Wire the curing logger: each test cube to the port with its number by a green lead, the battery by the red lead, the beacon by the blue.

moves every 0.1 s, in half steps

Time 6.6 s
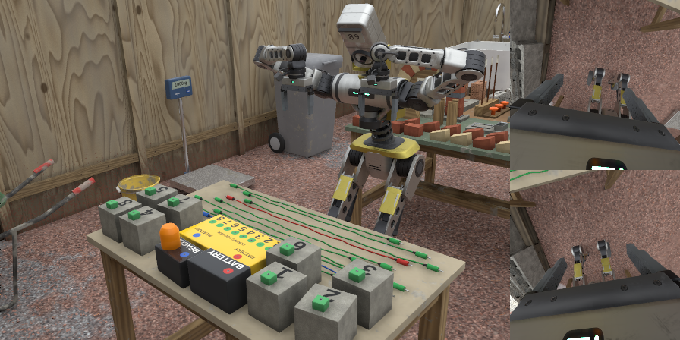C520 R528612705500600500426500567110e500569770 L593610660500600500426500567110e663568651

hold
hold
R505500498499500497500
R512502496498502495500
R518504492495504490500e501498503
R526502488493504485500e500496506
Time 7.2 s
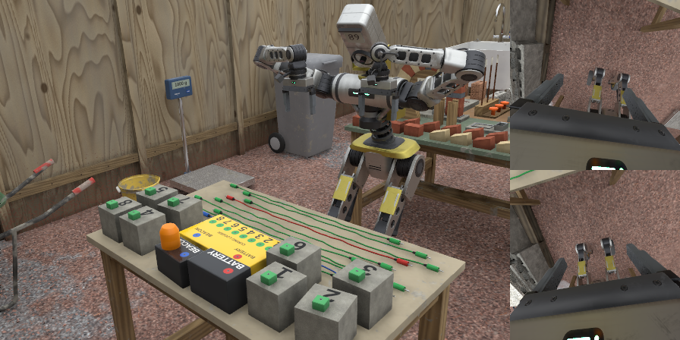C520 R531613703506600497427506568110e500569770 L593610660500600500426500567110e663568651

R533500487492506482500e498500506
R541500483490508477500e498500506
R548498480489510472500e499500508
R553494477489512468500e499500508
R557488474487514465500e498500510
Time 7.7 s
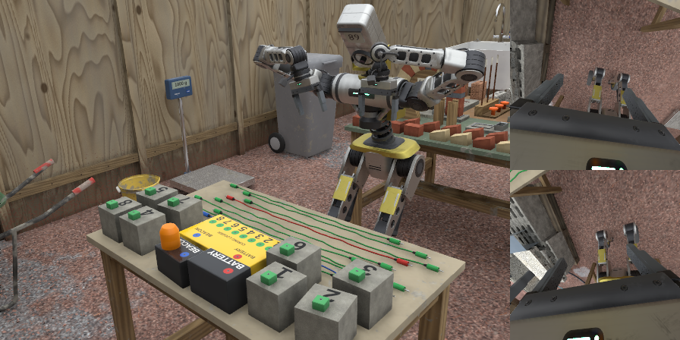C520 R543612698530594486438530573110e500569772 L593610660500600500426500567110e663568651

R560480471487520461500e498498512
R561474470487522456500e498500512
R560466467486526452500e497500514
R555458461488530448500e498500512
R546450458490534447500e498500512
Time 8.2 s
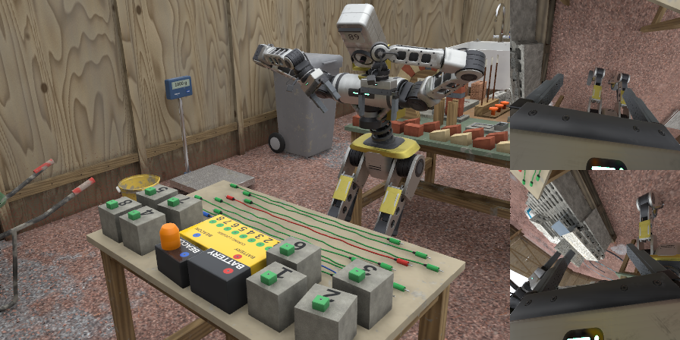C520 R560603689561571464478558578110e499568775 L593610661500600500426500567110e663568651

R535442453491538443500e498502512
R522436448492542441500e497500514
R505434446495546440500e497500514
R487434444497552439500e497502514
R467440445500554438500e496502516
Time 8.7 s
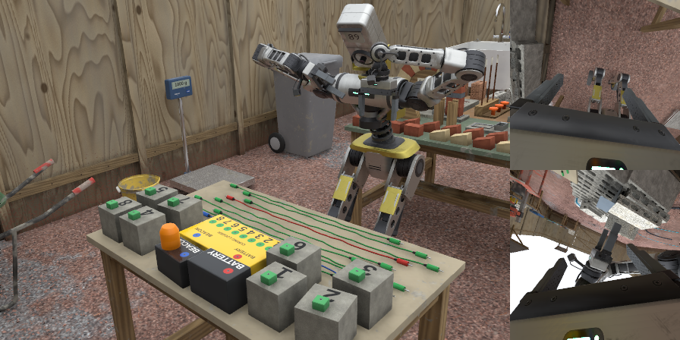C520 R561585674567531432546555570110e499568778 L593610660500600500426500567110e663568651

R446448445503558437500e499500515
R425458450504560438500e498502516
R407472456506564438500
R393490466507566441500
R382508479510568444500e497502514
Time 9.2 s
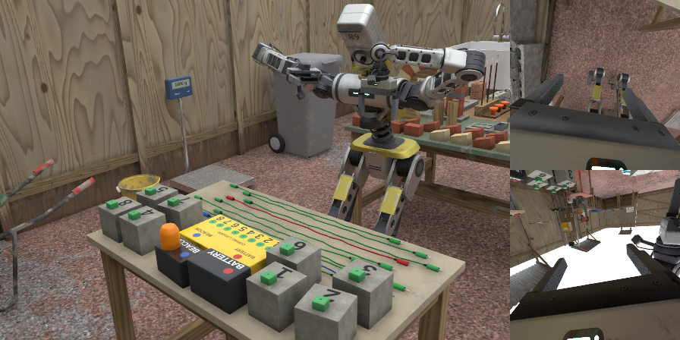C520 R537578662526507404596507527110e498568782 L593610660500600500426500567110e663568651

R375526496512570445500
R372544511515570448500
R376558528516570453500
R382566545519570456500
R392576564522570459500
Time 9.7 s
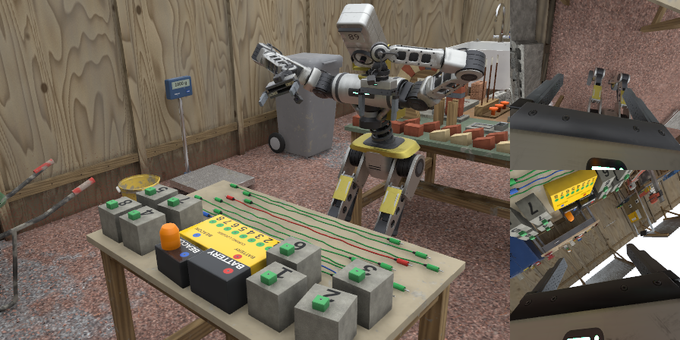C520 R504593670467524409584464460110e498568787 L593610660500600500426500567110e663568651

R404580579524568464500
R419582591525566469500
R435580599525564473500
R450574605526560478500
R462564607527556480500
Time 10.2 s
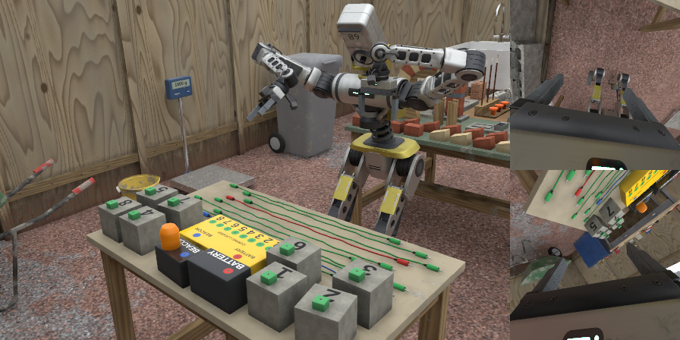C520 R485614696434555449534462414110e498568790 L593610660500600500426500567110e663568651

R474554608528552483500
R484546605526548486500
R492538600527544491500
R498528591526538493500
R502518580524532494500
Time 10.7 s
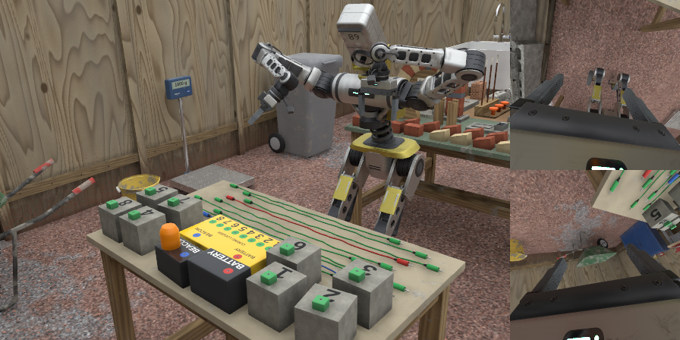C520 R482625724429570494492484402110e498569792 L593610660500600500426500567110e663568651

R505514570521528495500e498504506
R507510560517524496500e497508503
R507506550514518497500
R505502538513514499500
R503502525509510499500
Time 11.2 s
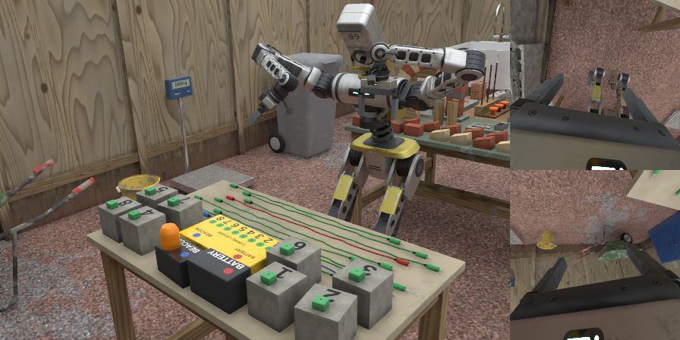C520 R483627738432571517474499403110e497570794 L593610661500600500426500567110e663568651

R501500513504506500500
hold
R502500501
hold
hold
hold
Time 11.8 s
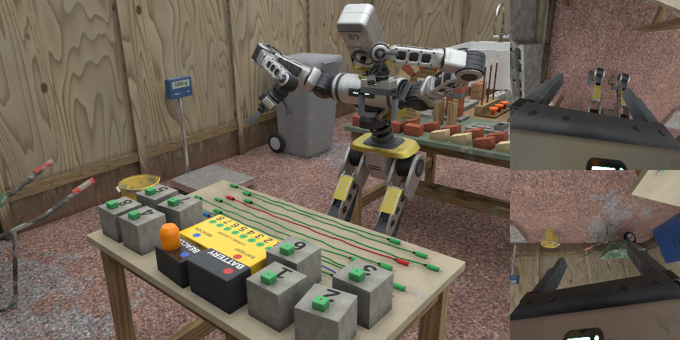C520 R484627739432571519472500404110e498569794 L593610660500600500426500567110e663568651

B504500503
B512500508
B522500514
B531501519
B539501524
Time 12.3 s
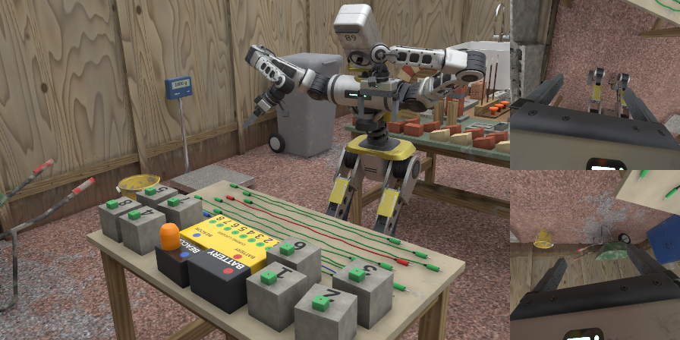C520 R478627725431571516477500403110e491569783 L591610652500600500422500563110e662568646

R499500497 B546501529
B553501534
B558502538
B562503540
R501500498 L503500499 B565503542
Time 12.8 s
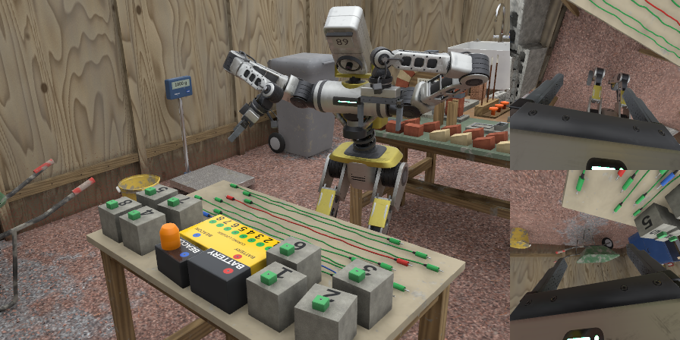C520 R465627681430571506491500400110e470569743 L587610625500600500414500552110e658568631

B568503543
B568502544
B567502543
B566503542
B563503540
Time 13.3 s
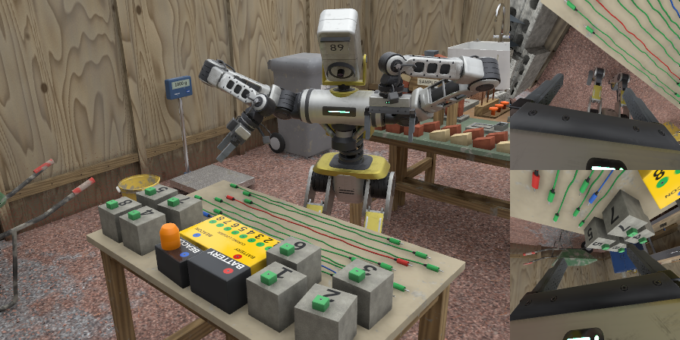C520 R457627628430571495507500400110e452569690 L587610593500600500407500537110e656568610

B558502537
B552501534
L499500502 B546501530
B539501525
B530501519
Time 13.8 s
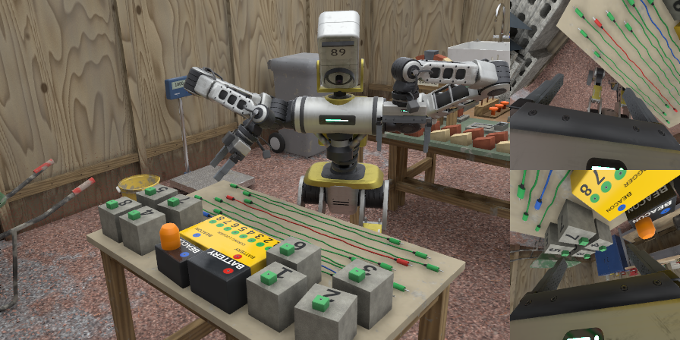C520 R457627590431571487519500402110e445569648 L590610570500600500403500526110e657568595

B521501514
R499498504 L499498502 B513500508
B505500501
R499500502 B500500491
R501500503 B499500477
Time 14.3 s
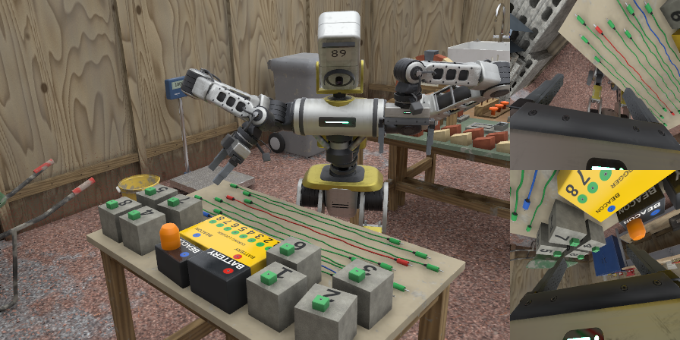C520 R456627586431571487519500402110e444569641 L589610566500600500403500526110e657568590

R499500502 B500500462
L496500499 B500500450
B500500440
R499500502 L499500502 B501500433
B501500429
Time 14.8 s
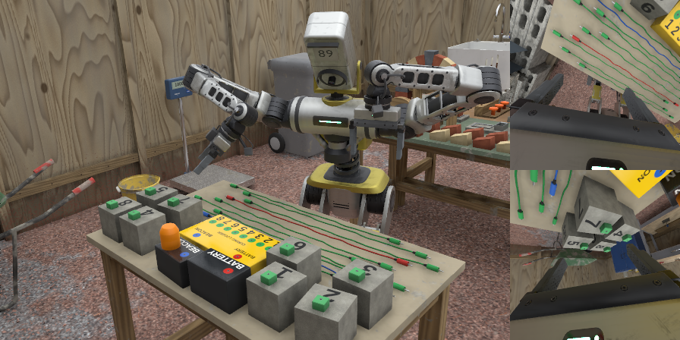C520 R444627608429571500500500400110e442570665 L570610563500600500410500544110e640568573

B500500429
B500500431
B500500436
B500500443
B500500454
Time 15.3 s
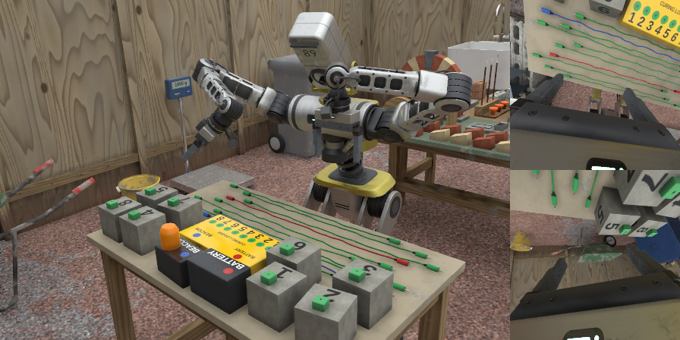C520 R433627642432571519473500404110e446570695 L543610564500600500425500566110e615568556

B500500467
R501500498 B500500481
hold
R501500498 L503500499
R501500498
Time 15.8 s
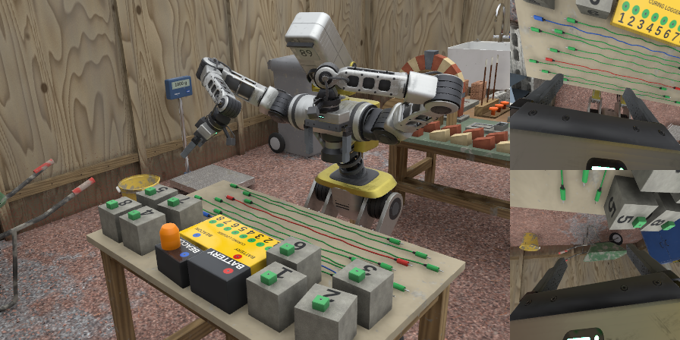C520 R432627648433571522469500405110e448570702 L538610565500600500428500570110e608568553

hold
hold
R510504502500504500484 L510504497500510494488
R523508502500508500464 L519506494501522487472
R529510502500512500500 L524508492500528483500
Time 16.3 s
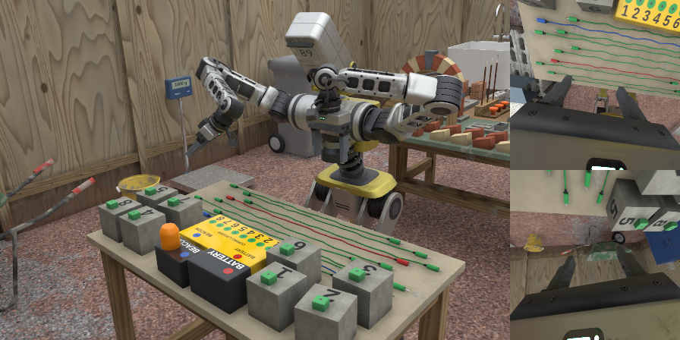C520 R435628648434571525465500406074e448569700 L541611564506600500436504577082e608568552

R533514502500514500478 L527510491500530483486
R537518503500514500500 L528514489500532483500
R542520503500514500483 L528516489501532481487
R542522503500516500500 L528516489499532480500e496496500
R540522502500516500489 L528518489499532480488e499486508
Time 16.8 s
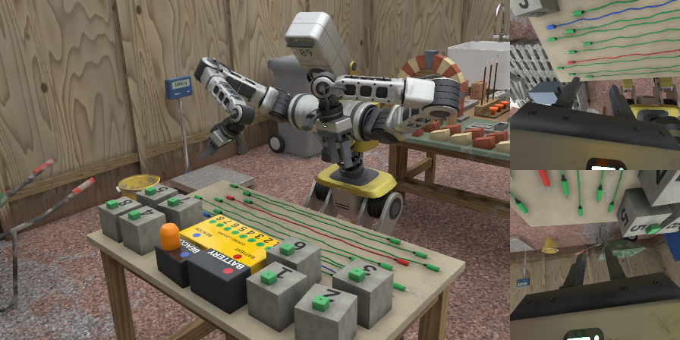C520 R445633649437571533453499412036e448568690 L548614562521598496461512591055e607569551

R538526502501514498500 L528518487501532481500e500492504
R539528500501514498495 L528520487501530481490e499498502
R537528497500514500500 L527526485500530483500e500502500
R535530498500512500500 L527528485498532482493e500500500
R533532498500510500500 L527530485499532480500e499502497
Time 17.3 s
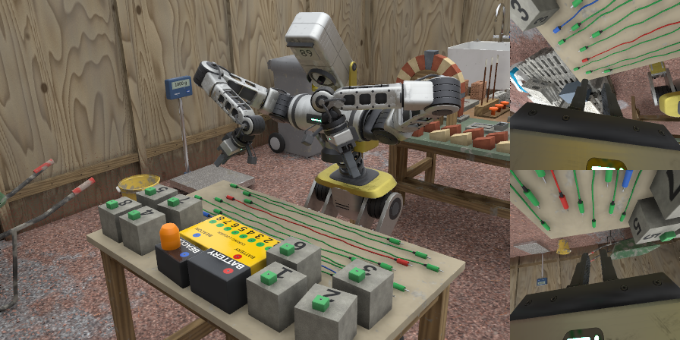C520 R455640649442571541442500419020e449570679 L556621558536592487493516598026e607569552

R533534498501510498500 L527534485501532481495e498510495
R530536499501510498500 L528540483501532481500
R528536500500510500500 L528544483500530483500
R525536501500508500500 L529548481500530483500
R525538503498508499500 L527554480501532481500
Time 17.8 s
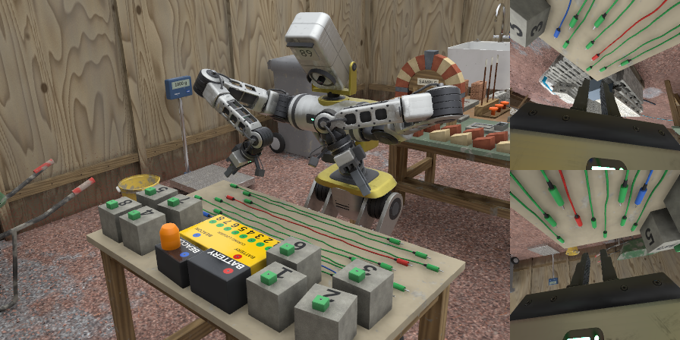C520 R464651649447571547434500425020e450575668 L564634552547584474528514595021e607573549

R522538504498508499500 L527560480499532480500
R519536505500506500500e504518472 L528562483498532482500
R517532506500504500500 L529566485500532483500
R514530508500504500500 L528570487501530481500e490524488
R512530507 L527572491500530483500e483524489
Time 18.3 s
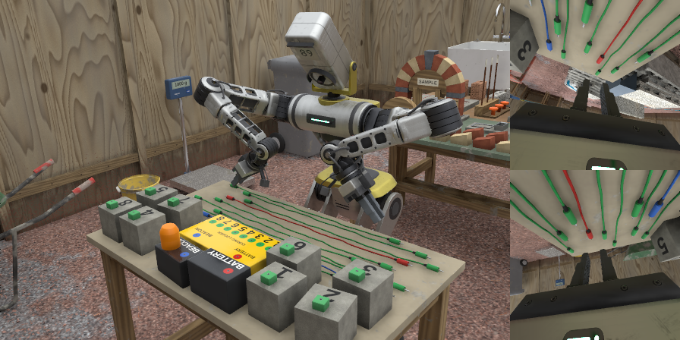C520 R469661650449571549431500428020e450580661 L572652548552575459557506582021e605581546

R509526505500502500500 L525572497499528485500
R509524505501502498500 L522566504501522487500
R507520505 L517554506502516490500
R503512503500502500500 L509530505500510496500
L503510503
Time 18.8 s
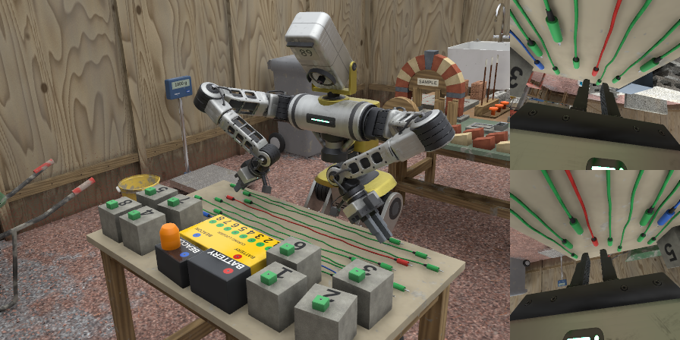C520 R471666652450571550429500429020e450585658 L576666549550571450570500571021e600588543

hold
hold
R479510522500498500500 L523510479
R458522542500496500500 L543522459e581532505
R458532544 L543532459502500501500e584550508
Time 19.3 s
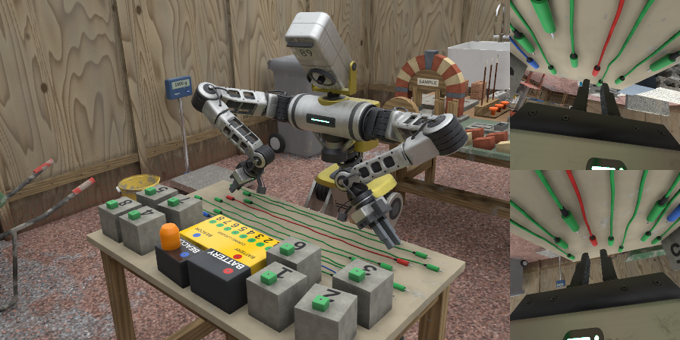C520 R465669657449571549430500428020e448586663 L582669544550571451570500572021e608591544

R466538532498498499500 L534538466e563548509
R480538518 L520538480e530540505
R493534508 L507532492e508536501
R498526499 L499520497e503524499
R501518498 L497508497e496514500
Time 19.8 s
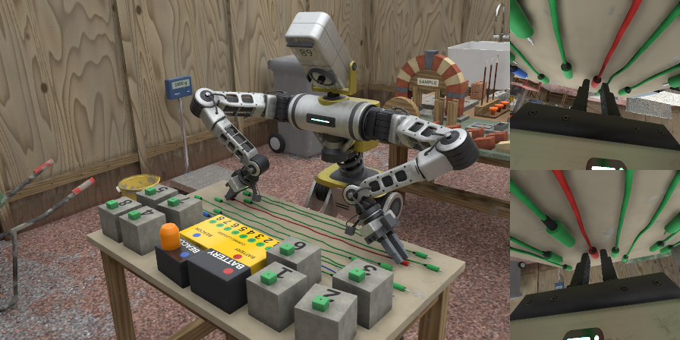C520 R461678661449571549431500428020e445591666 L586677540550571451570500571021e617601545

R500510500 L497508497e500512500
L498510499e500514500
R500502500500500500500 L500508500
hold
L500502500
R500502500500500500480 L500502500500500500479
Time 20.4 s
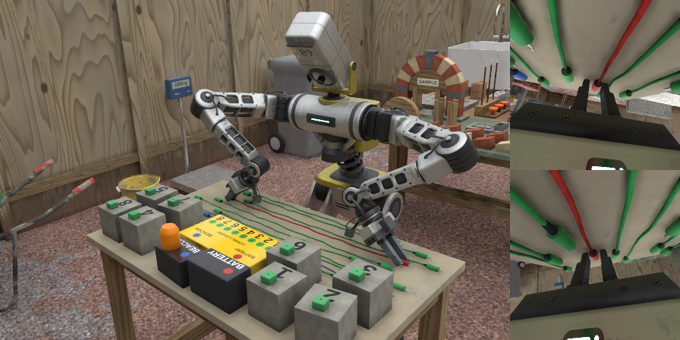C520 R461678661449571549431500428020e445592665 L586678539550571451570500571021e617603545

hold
hold
hold
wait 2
R498474493498500499500 L492474499499498502500
R496444483496502499500 L482444496501496503500
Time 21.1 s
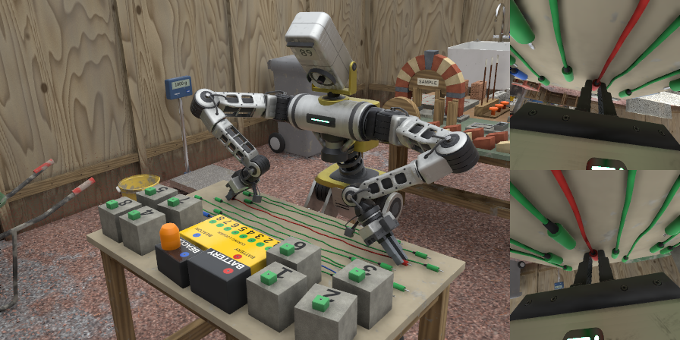C520 R461676660449571548431500428012e445590666 L585676539550571451570500572013e617603545

R491420473493504495500 L476420491502492507500
R484412464491506495500 L467412485499486513500
R475412458488510493500 L462412477500480517500
R470416455484510492500e507450554 L456416469502478518500e496464505
R463420450482510491500e510460547 L452420463501476520500
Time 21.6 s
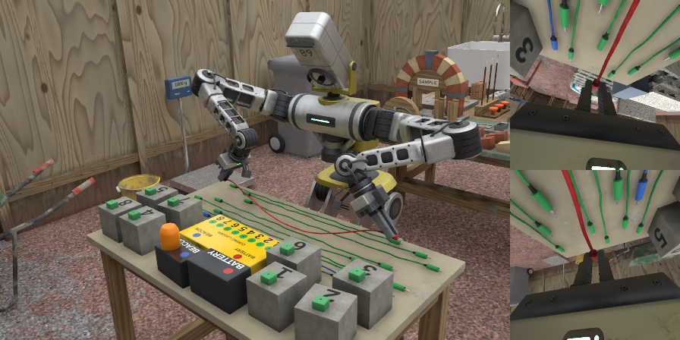C520 R456653650457579544426497433012e446575680 L576653534548578459558507581013e619595546

R457426445484512492500 L445426458500476522500
R452432441484512492500 L443434453500476522500
R449438438481510493500 L441438448501476520500e460458498
R448442435481510493500 L438440444501476520500e453454499
R444444434484510492500 L436442442499478521500e449466498
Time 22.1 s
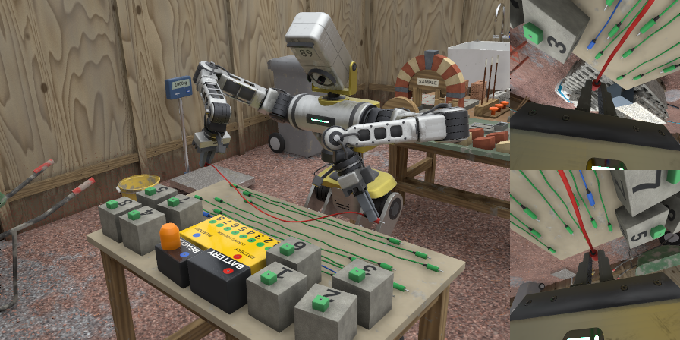C520 R443635634468589534419493442012e448570684 L560634521540587471535515592013e609585546

R442448433484510492500 L435448439499478521500e446478497
R442450433481510493500 L433452438500478522500e439480498
R441454431479510492500 L432454438500478523500e435482501
R441456429478510492500 L430456435497480525500e433488502
R444462428476510491500 L429462434498480527500e430490505
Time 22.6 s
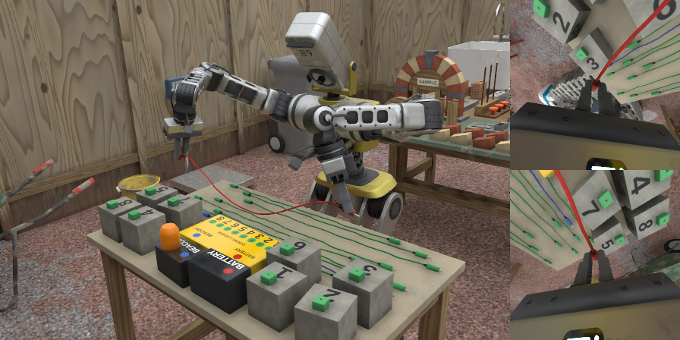C520 R427621615479596520413491452012e450570675 L541621504526594478511520597013e592579545

R447468426474508490500 L426468436497482531500
R450476430472508489500 L427474438494484532500
R455482434469506491500 L432482442492486531500
R462490436467506490500 L435490446492486533500
R469494435467506490500 L436494450492488533500
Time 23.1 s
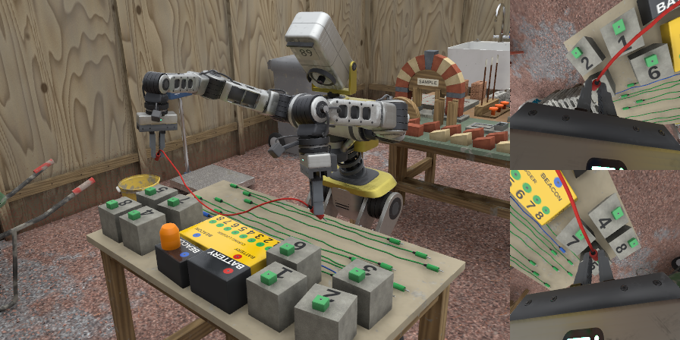C520 R415614596491599494409489461012e452576661 L522614488500597476489524597013e573580548

R482498429468506488500 L434500460494488534500
R497502424466506487500 L432504470494486532500
R515504416466508487500 L434506483498484529500
R531506407468508488500 L433508496499482525500
R547508404470508489500 L437510508500482522500
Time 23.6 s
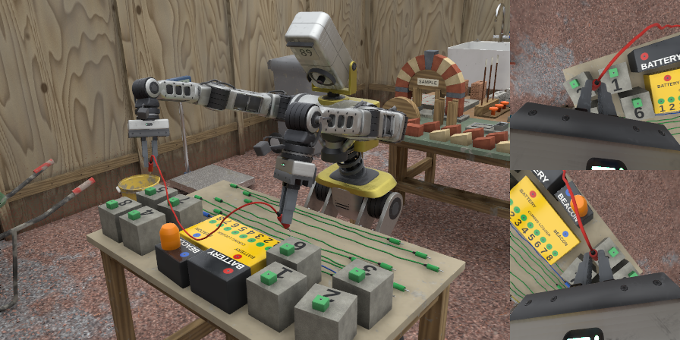C520 R416615574501594465405490470012e458583648 L503615481477593471469521593013e557584553

R556510408472508489500e504510489 L442512519504482519500
R563508413476506489500e511508487 L450512526505482515500
R566510416480506490500 L452512531506484513500
R572512418482506491500 L458514533507484511500
R572514422482508491500 L459516534507484511500
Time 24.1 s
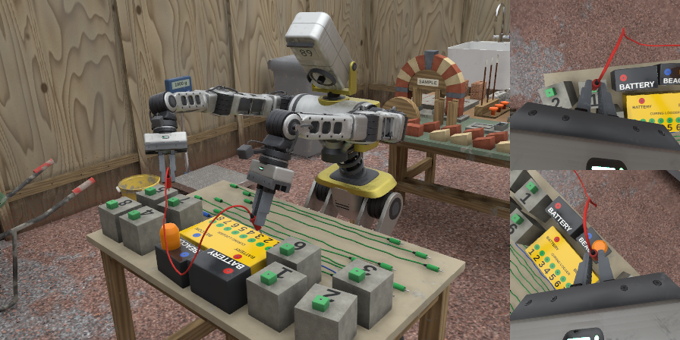C520 R434618550507584446403494478012e461586643 L489619488469590471452512587013e558586552

R573516427482506491500 L457516535507486511500
R576520430484506492500 L459516536506486513500e504500495
R580524436486506492500e515508482 L459520534504486512500
R584530448489504494500 L463520531501488513500
R583542472495504496500 L466524528496492516500
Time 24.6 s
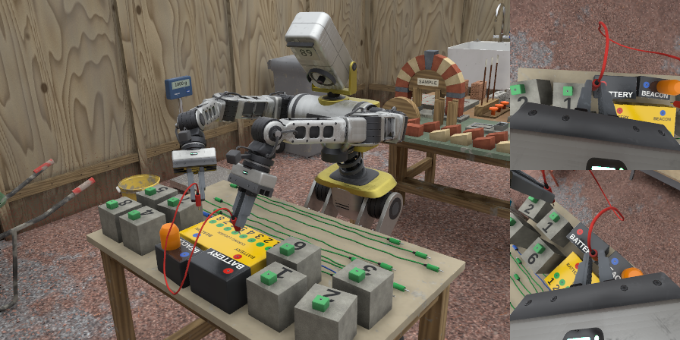C520 R455624532510575434401499484012e465589638 L478624498462587469440502580013e560587551

R584554493501502498500 L472528524493494519500
R577562512503502499500 L481532516488496519500
R567568521503500499500e489494513 L487536512486500520500
R543570516496500499500e488504508 L491548507486500520500
R523568507490500498500e486520508 L495558502487500517500
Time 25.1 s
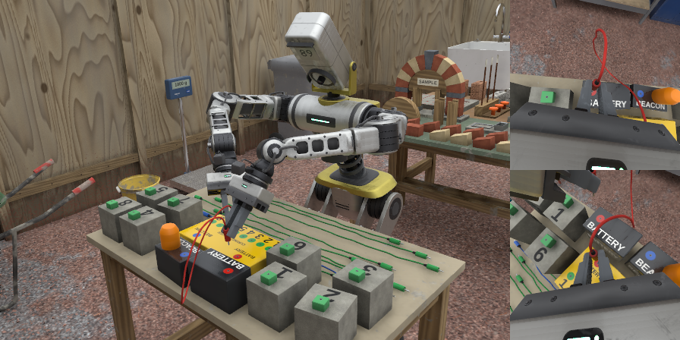C520 R474641533509574433401500485012e462590641 L473634502449575459437499578013e570592546

R507562503490500498500e490522503 L496556500492500510500
R502548501 L497546501496500505500
R500524500498500499500 L499526502
R500508500
hold
